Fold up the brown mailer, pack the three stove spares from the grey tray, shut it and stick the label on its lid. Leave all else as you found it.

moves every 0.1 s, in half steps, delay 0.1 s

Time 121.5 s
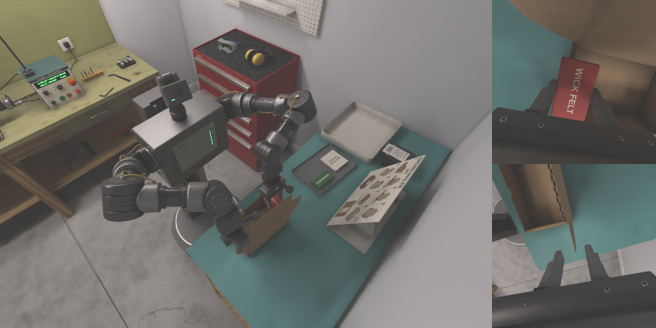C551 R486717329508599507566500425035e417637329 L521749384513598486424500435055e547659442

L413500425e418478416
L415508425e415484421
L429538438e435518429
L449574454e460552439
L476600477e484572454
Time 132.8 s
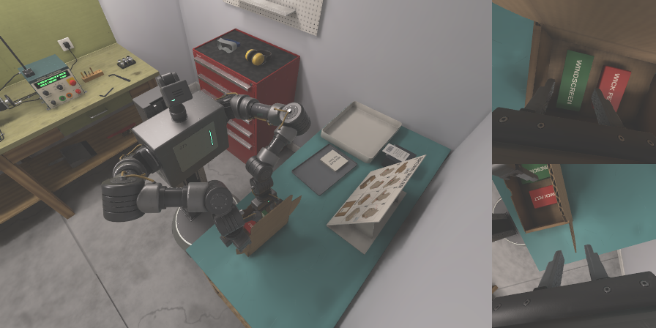C551 R486717329508599507566500425035e417637329 L515757380512598485424500434062e540658434

L569454562500500500540e540462585
L585484575500500500540
L588496581500500500540
L590502582502500500540
L588504583502500500529
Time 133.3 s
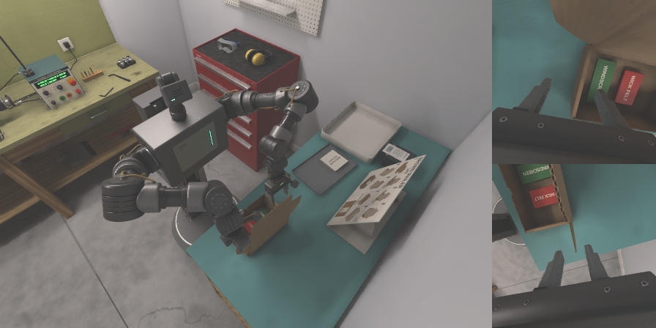C551 R486717329508599507566500425035e417637328 L530748394512598485424499434081e549654452

L587504579500500500500e539512608
L588504581498500502500e532514614
L588504581498502502500e529518619
L588502581497502503500e522524614
L588502581497502503500e514526610
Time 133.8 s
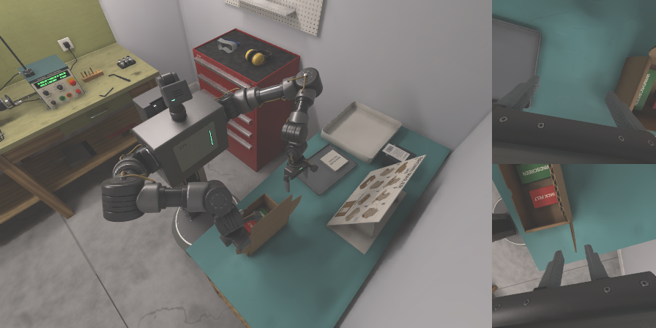C551 R486717329508599507566500425035e417637328 L554749416511598484424498435110e560659485

L588504581498502502500e508526607
L588504581498504502500e505540597
L585504579498502502500e502544592
L586504581497502505500
L588506581
